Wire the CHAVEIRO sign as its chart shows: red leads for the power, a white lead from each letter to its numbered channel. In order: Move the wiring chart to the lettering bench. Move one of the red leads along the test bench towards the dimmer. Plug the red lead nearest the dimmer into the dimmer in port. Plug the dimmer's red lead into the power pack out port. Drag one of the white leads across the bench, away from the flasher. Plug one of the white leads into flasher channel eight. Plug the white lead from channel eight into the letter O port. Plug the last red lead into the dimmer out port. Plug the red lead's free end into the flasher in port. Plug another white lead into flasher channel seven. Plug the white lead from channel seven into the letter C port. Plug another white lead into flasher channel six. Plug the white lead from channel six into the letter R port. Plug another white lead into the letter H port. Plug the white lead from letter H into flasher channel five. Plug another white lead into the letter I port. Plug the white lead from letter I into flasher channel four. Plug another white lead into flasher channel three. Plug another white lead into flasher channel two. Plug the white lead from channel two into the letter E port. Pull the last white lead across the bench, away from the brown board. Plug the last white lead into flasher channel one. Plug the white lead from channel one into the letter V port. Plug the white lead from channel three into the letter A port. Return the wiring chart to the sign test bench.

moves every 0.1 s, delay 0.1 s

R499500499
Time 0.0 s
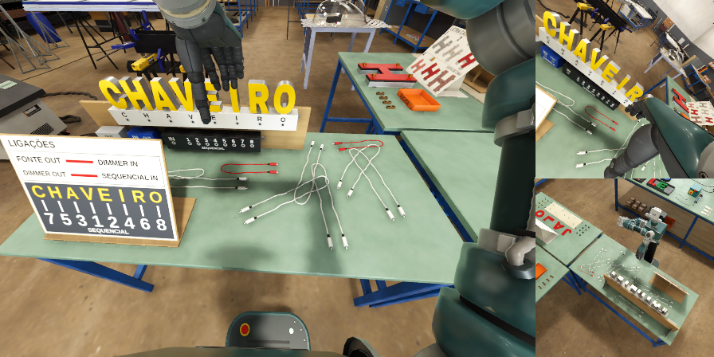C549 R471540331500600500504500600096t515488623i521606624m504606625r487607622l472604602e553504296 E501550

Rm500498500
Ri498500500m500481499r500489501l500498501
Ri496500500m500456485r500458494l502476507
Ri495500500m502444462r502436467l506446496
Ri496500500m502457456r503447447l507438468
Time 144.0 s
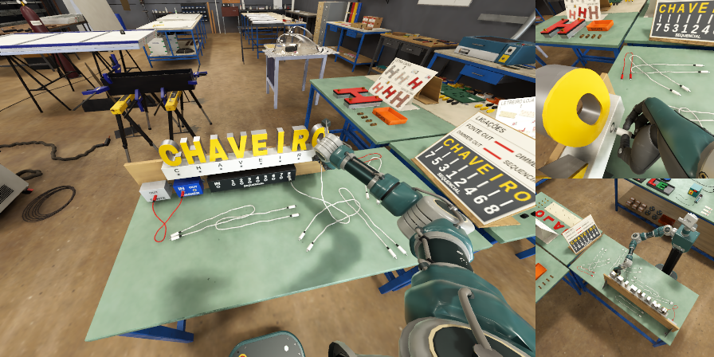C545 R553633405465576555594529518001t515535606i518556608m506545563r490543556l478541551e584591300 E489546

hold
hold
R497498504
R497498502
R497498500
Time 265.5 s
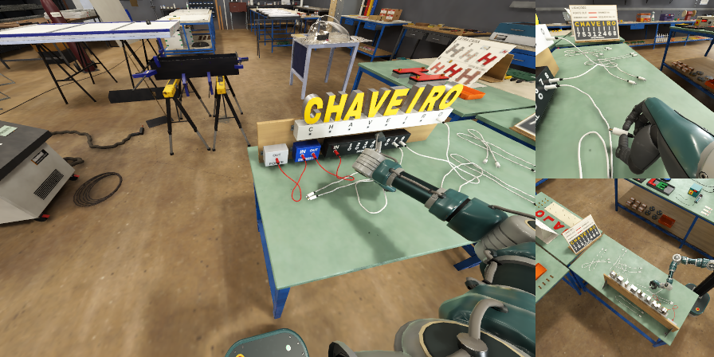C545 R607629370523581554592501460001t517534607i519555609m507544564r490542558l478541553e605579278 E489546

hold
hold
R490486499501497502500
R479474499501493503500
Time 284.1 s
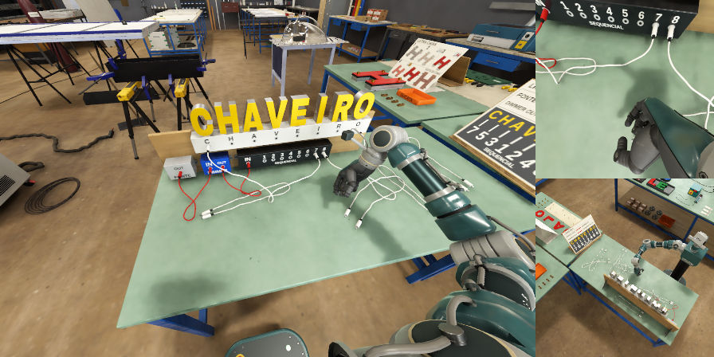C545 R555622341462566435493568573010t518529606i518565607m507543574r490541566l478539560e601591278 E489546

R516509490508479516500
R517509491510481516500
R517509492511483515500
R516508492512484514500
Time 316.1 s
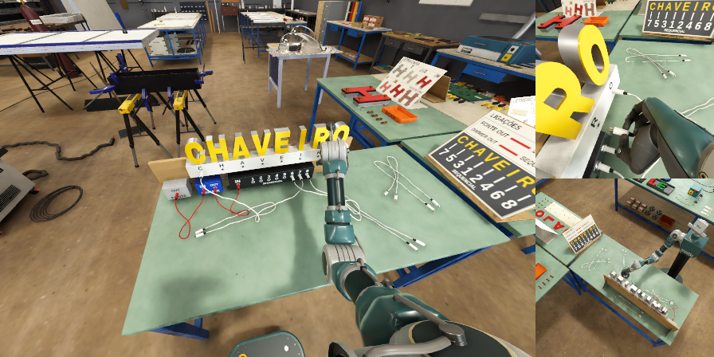C545 R556633396468579552595529514001t517534606i519556608m507545565r490542558l478541552e543626291 E489546

R497499510495501499500
R498499505
R499499500
hold
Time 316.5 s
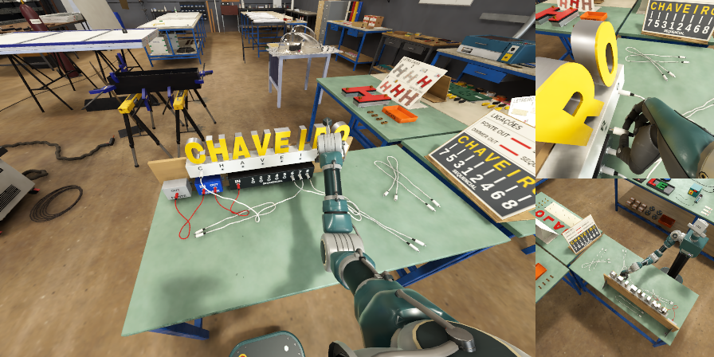C545 R555633399469582548595529511001t517534606i519556608m507545565r490542558l478541552e543621296 E489546

hold
R498499499
R497498500
R497498502
R498499503
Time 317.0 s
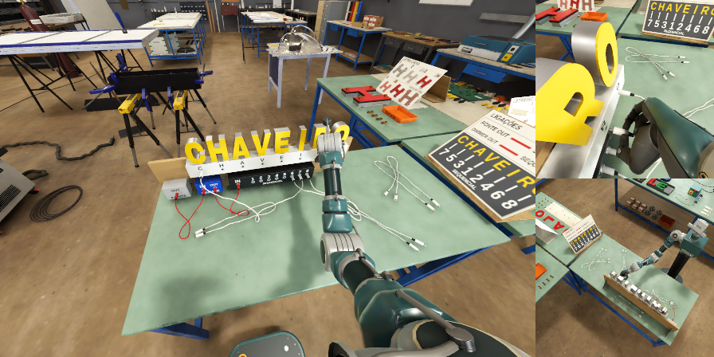C545 R555633399469582548595529511001t517534606i519556608m507545565r490542558l478541552e542621297 E489546

R498499504
R498498504
hold
hold
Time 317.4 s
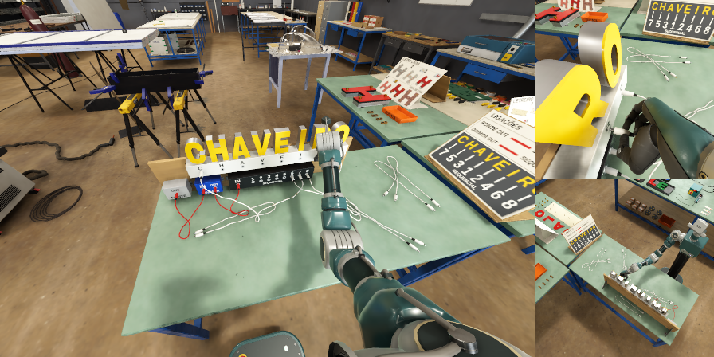C545 R555633401469582548595529511001t516534606i519556608m507545565r490542558l478541552e542620298 E489546

Rt502504498i501494496m500500499
Rt502505498i501493496m500500498r499501499l500500499
R499499500t502507497i501492495
R499499497
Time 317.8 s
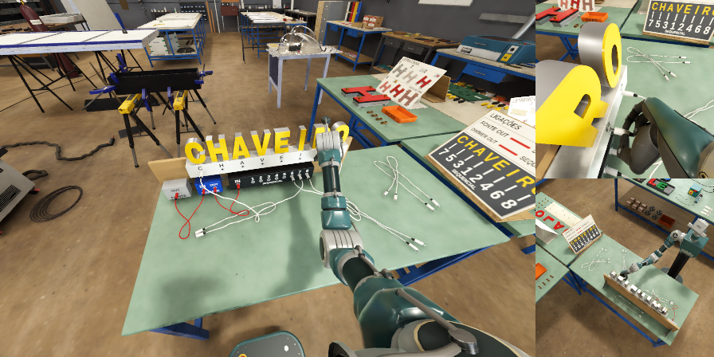C545 R555633401469582548595529511001t516534606i519556608m507545564r490542557l478541552e542619299 E489546

R500499493m500500499r500500499
R501501493t501506498i501493496
R501502495t501504499i501495498l500501499
Rt501503499i501496498m500500501l501500500
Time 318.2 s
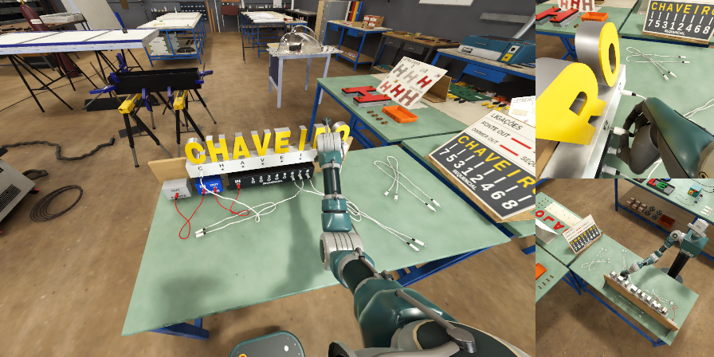C545 R555633400469582548595529511001t517534606i519556608m507545563r490543556l478541551e542621297 E489546

R500500499r500500501l501500501
Rm500500502
R499499499
hold
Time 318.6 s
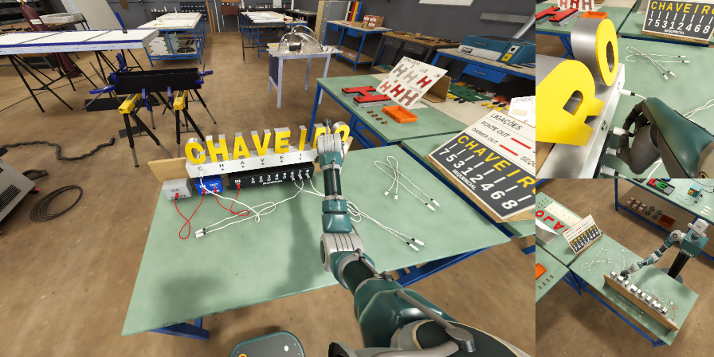C545 R555634399469582548595529511001t517534606i519556608m507545564r490543557l479541552e542621296 E489546

hold
hold
R499498498
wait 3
R498500499
R498501500
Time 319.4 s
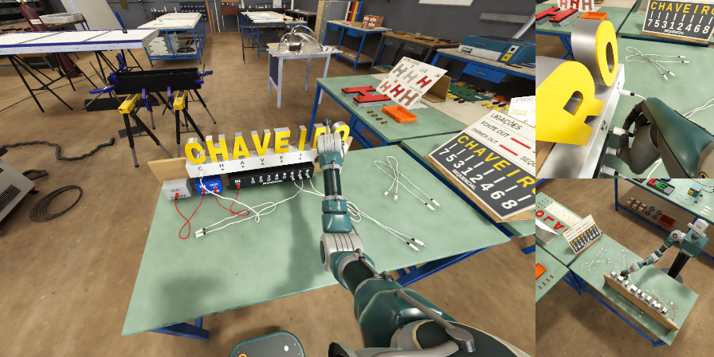C545 R555634399469582548595529511001t517534606i519556608m507545565r490543557l479541552e542621296 E489546

R498500502
R499499503
R499499503
R499499503
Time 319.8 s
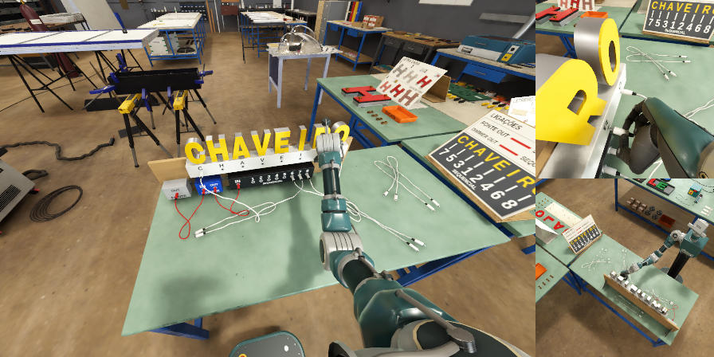C545 R555634400469582548595529511001t517534606i519556608m507545565r490543557l479541552e542620297 E489546

hold
Ri501495497
Rt501504498
Rt501505498i501494496m500500499r500500499
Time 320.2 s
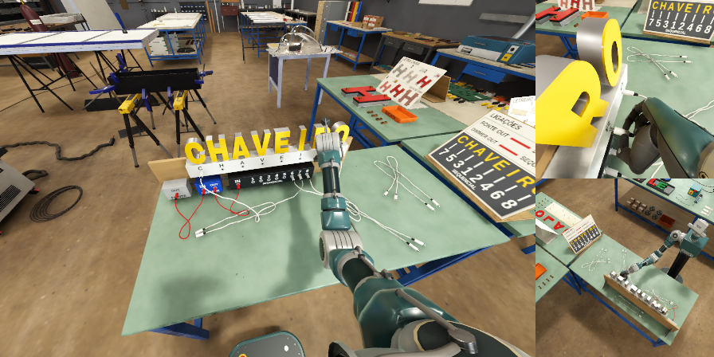C545 R555634401469582548595529511001t516534606i519556608m507545565r490543557l479541552e542620298 E489546

Rt501506497i501493495l500500499
R498497500t501507497i501492495m500500498
R498496500
R498495500
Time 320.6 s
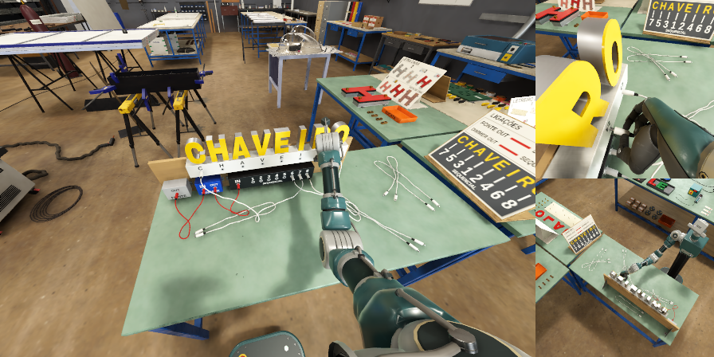C545 R555634402469582548595529511001t516534606i519556608m507545564r490543557l478541551e542620298 E489546

R498494500
hold
hold
hold
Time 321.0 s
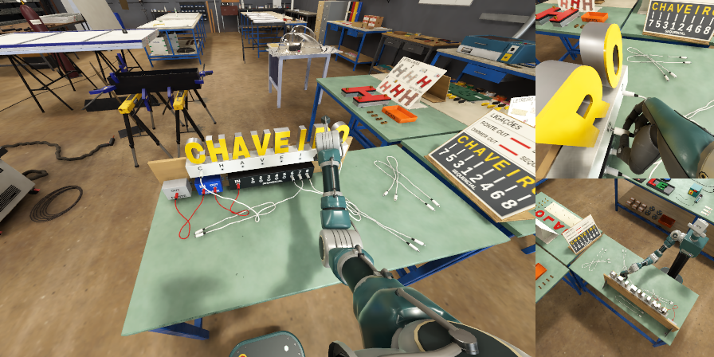C545 R554633402469582548595529511001t516535606i519556608m507545563r490543557l478541551e541619299 E489546

R498497500499500500500t502513493i503487491m500500501
R498497501497500499500t503520488i504481486l500500501
R498497502t504521487i505480485
R497497503t504522487i505479484l501500500
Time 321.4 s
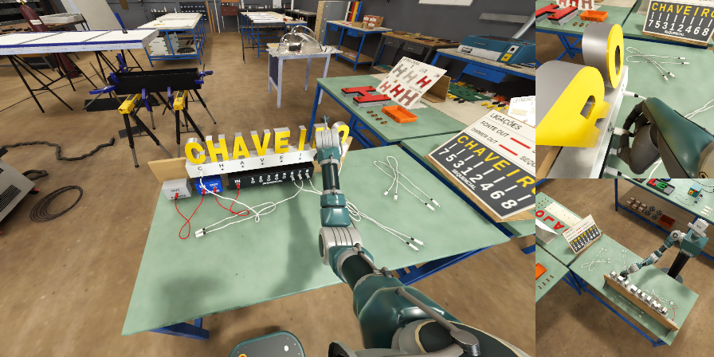C545 R554633402470584545595529510001t516535606i519556608m507545564r490543557l478541551e541618300 E489546

R497497504m500500499l500500499
R497498505
Rt504521487
R497498503
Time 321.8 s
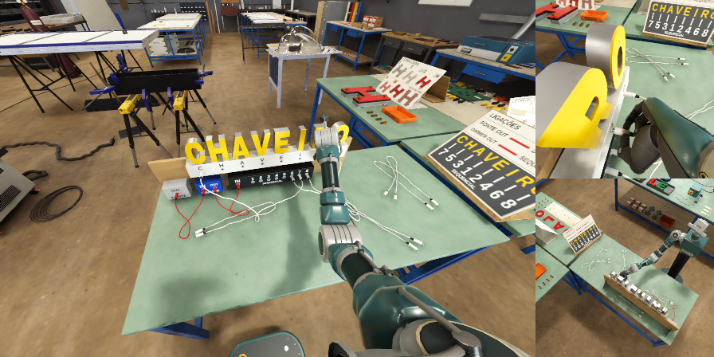C545 R554632403470584545595528510000t515536606i518556609m507545563r490543556l478541551e541617302 E489546

R497498503
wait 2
R497498504
R496499506
R496499507
R495499507
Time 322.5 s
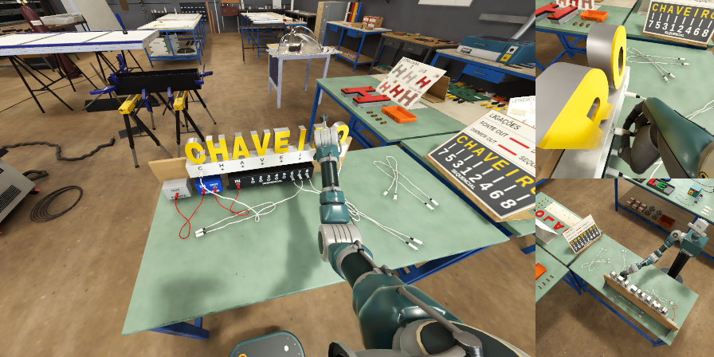C545 R554633404470584545595528510000t514536606i518557609m507545563r490543556l478541551e541617302 E489546

R496499507
R496498506
hold
hold
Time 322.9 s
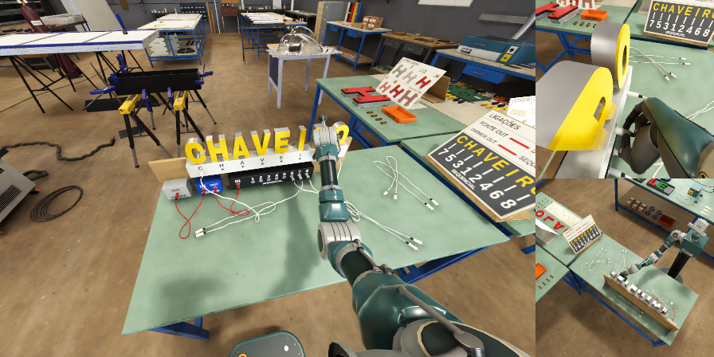C545 R554633405470584545595528510000t514536606i518557609m507545563r490543556l478541551e541616303 E489546

R497498504
R498498502
R498498500
R498498498t505516491i504483489
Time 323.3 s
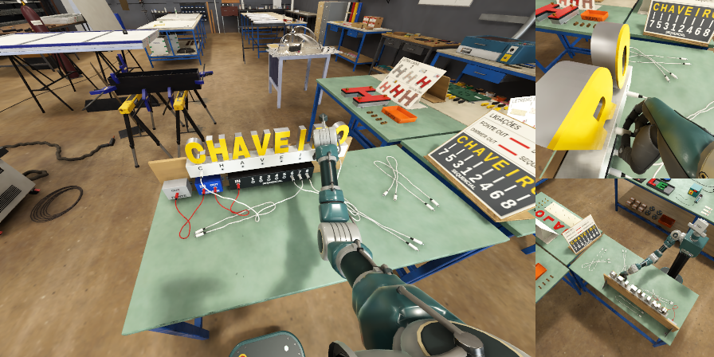C545 R554633405470584545595528510000t514536606i518557609m507545563r490543556l478541551e541616303 E489546

R498498498t501506498i501494497
R498498498t500499500i500501500
Rt500498500
Rt500497500i500502499
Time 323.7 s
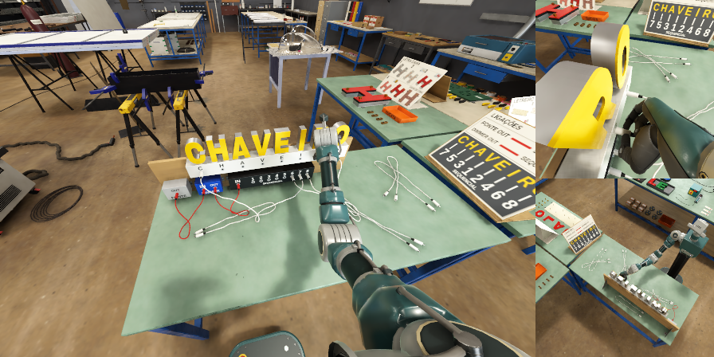C545 R554633404470584545595528510001t514536606i518558609m507545563r490543556l478541551e541617301 E489546

Rt500497500i500502500
Rt500494500i499507499m500500502r500499501l500499501
Rt502495501i499508499m500499506r500498504
Rt502497501i499506499r500499504l501498505
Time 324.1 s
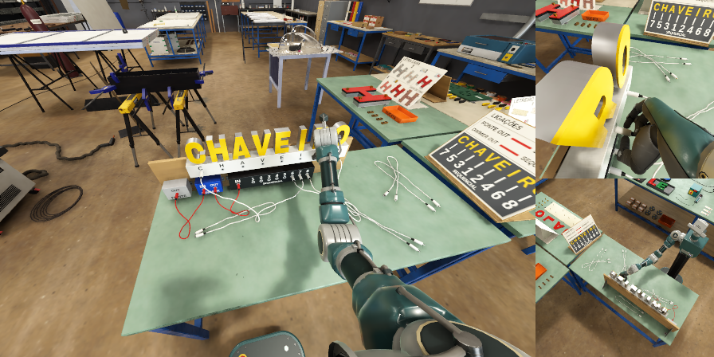C545 R554633404470584545595529510008t514531606i518562609m507545564r490542557l478541551e541617301 E489546

Rt503499501i500501500m500500506r500497504l501499504
Ri500499500m500500506r500499506
Rt501500500l500501503
R500499498l500500503
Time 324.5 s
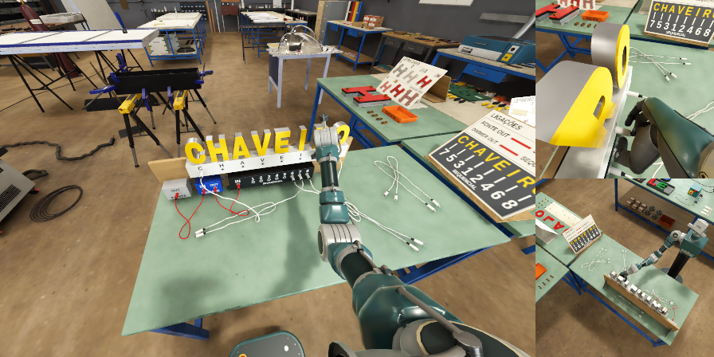C545 R554633404470584545595529510011t517529607i517566608m507544572r490539563l478540555e541617301 E489546

Rm500500502l500500503
R500497495r500500501
R502489485l501500501
R505481473
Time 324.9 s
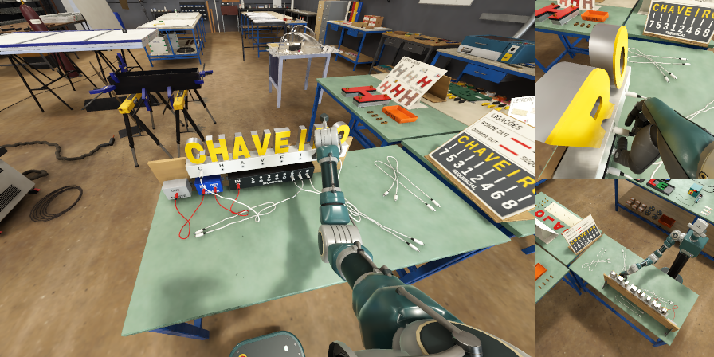C546 R554632402470584545595529510011t517529607i517566608m507544574r490540566l478540559e541617301 E489546

R505479463
R503483457l500499501e510516481
R502486454
R503488453
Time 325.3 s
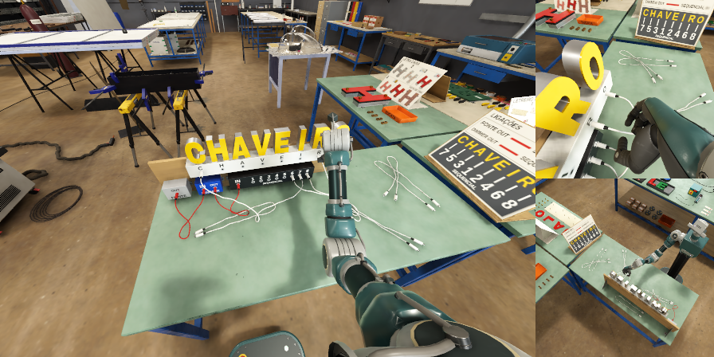C545 R556624387470584546595529510011t517529607i517566608m507544574r490540566l479539559e544623294 E489546

R503490453
R503491458
R502494474
hold
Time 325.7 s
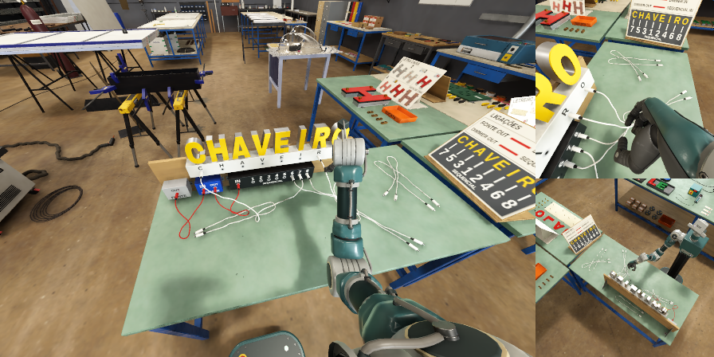C545 R557620369470583546595529510011t517529607i517566608m507544574r490540566l478539560e546630285 E489546

hold
hold
hold
B500497500
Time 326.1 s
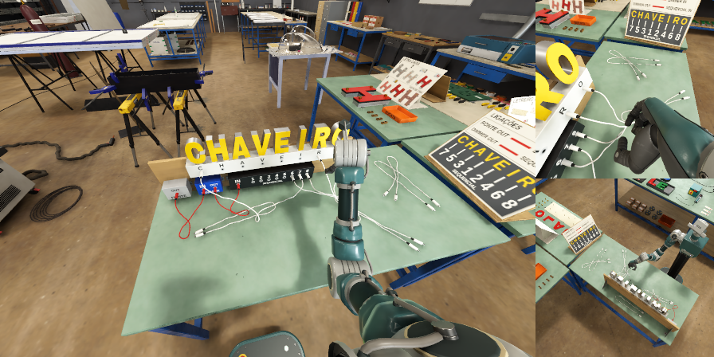C545 R557620368470584545595529510011t517529607i517566608m507544574r490540566l478539560e546630284 E489546

B500490500
B500481500
R502500499 B500474500
B500467500
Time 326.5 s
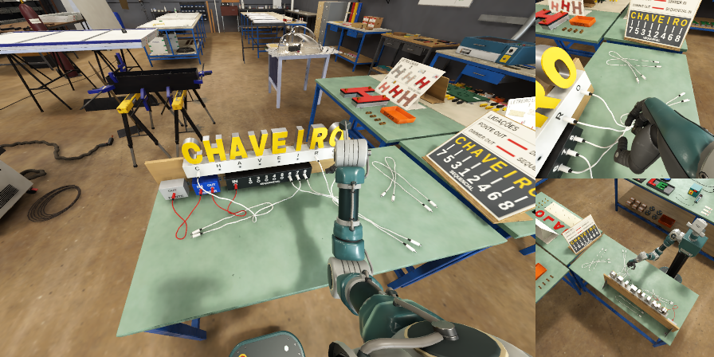C545 R558620368470584545595529510011t517529607i517566608m507544574r490540566l478539560e546630284 E489546

B500462499
B501457499
B501453500
B500450500
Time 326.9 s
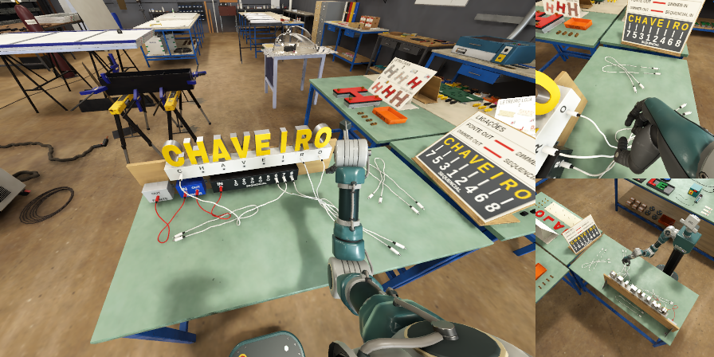C545 R558620368470584545595529510011t517529607i517566608m507544574r490540566l478539560e544630283 E489546

B500449500
B500449500
B501450500
B500451500
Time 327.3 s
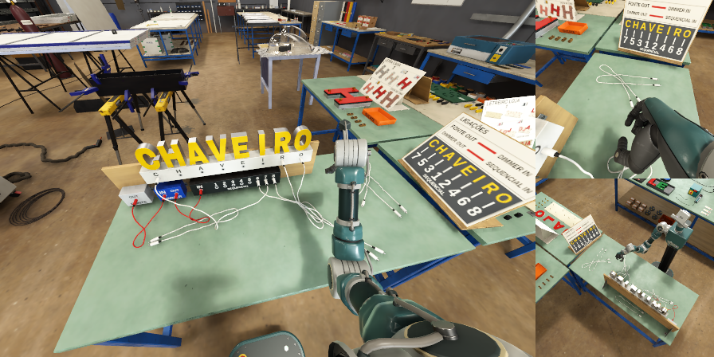C545 R557620368470584545595529510011t517529607i517566608m507544574r490540566l478539560e543630283 E489546

B500454499
B500458500
B501463500
B500469500
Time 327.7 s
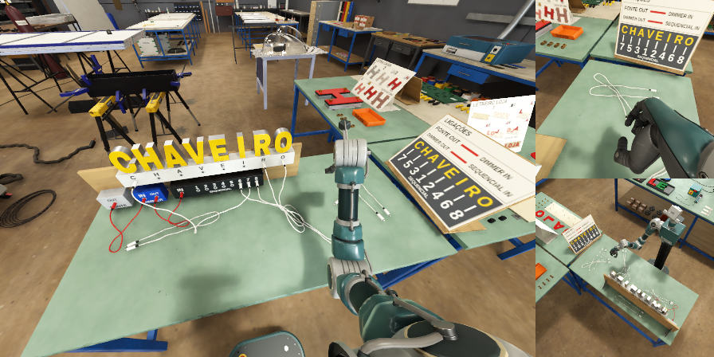C545 R557620368470584545595529510011t517529607i517566608m507544574r490540566l478539560e543630283 E489546

B500476500
B500483500
B500490500
hold
